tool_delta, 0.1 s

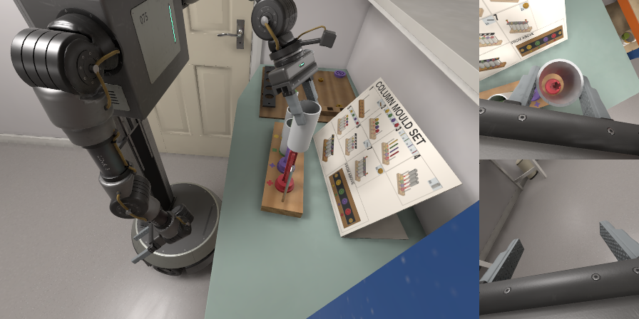R -374 900 347, -81 37 -46, -32 39 87, 110. L 164 320 436, 44 82 -36, -65 1 -76, 55. Base. Camera 1487, 2 74 67, 100 -2 0

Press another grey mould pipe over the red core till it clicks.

R500500500 L487510522499500501492 B500500500
